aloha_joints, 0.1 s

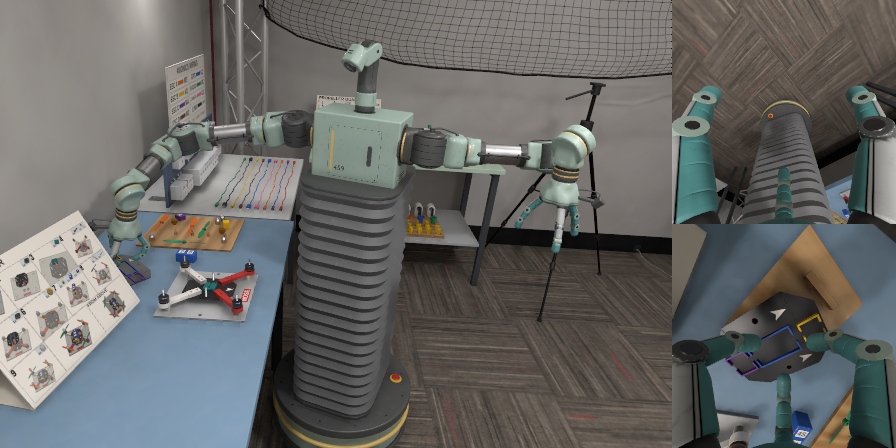R joints 68 71 -88 75 -129 84 -30, 439 -613 53, 0 -21 -98, -97 -24 5, 56, tips 0 -36 137, 31 17 138, -31 18 138. L joints 93 110 -71 113 -138 143 -43, 204 578 304, 0 0 -100, 99 15 0, 142, tips 0 82 147, 71 -41 147, -71 -41 147. Torso joints 411. Base. Camera 1484 421 810, -87 -29 -41, -34 94 6
[1.623, 1.922, -1.238, 1.981, -2.407, 2.489, -0.743, 1.00, 0.000, 0.082, 0.147, 0.071, -0.041, 0.147, -0.071, -0.041, 0.147, 1.184, 1.246, -1.536, 1.315, -2.250, 1.470, -0.530, 0.39, 0.000, -0.036, 0.137, 0.031, 0.017, 0.138, -0.031, 0.018, 0.138, 0.411, 0.000, 0.000, 0.000]

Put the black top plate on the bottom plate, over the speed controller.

[1.623, 1.922, -1.238, 1.981, -2.407, 2.489, -0.743, 1.00, 0.000, 0.082, 0.147, 0.071, -0.041, 0.147, -0.071, -0.041, 0.147, 1.179, 1.246, -1.537, 1.313, -2.252, 1.461, -0.529, 0.39, 0.000, -0.036, 0.136, 0.031, 0.018, 0.137, -0.031, 0.018, 0.137, 0.411, 0.000, 0.000, 0.000]
